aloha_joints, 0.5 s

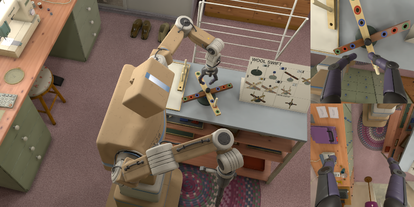R joints 155 5 -144 72 -85 71 36, 390 -242 555, 3 0 -100, 0 100 0, 126, tips 0 -74 146, 0 74 147. L joints 105 81 -118 106 -76 0 -51, 278 502 183, -1 -3 -100, 97 24 -2, 27, tips 0 22 146, 0 -21 146. Torso joints 613. Base. Camera 246 -703 1793, -12 52 -84, 97 23 0
[1.831, 1.418, -2.058, 1.858, -1.332, -0.001, -0.898, 0.21, 0.000, 0.022, 0.146, 0.000, -0.021, 0.146, 2.704, 0.087, -2.513, 1.253, -1.484, 1.237, 0.637, 1.00, 0.000, -0.074, 0.146, 0.000, 0.074, 0.147, 0.613, 0.000, 0.000, 0.000]

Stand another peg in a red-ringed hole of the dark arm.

[1.834, 1.662, -2.031, 1.890, -1.390, -0.074, -1.471, 0.22, 0.000, 0.022, 0.146, 0.000, -0.022, 0.147, 2.703, 0.086, -2.514, 1.252, -1.484, 1.237, 0.636, 1.00, 0.000, -0.074, 0.146, 0.000, 0.074, 0.147, 0.613, 0.000, 0.000, 0.000]
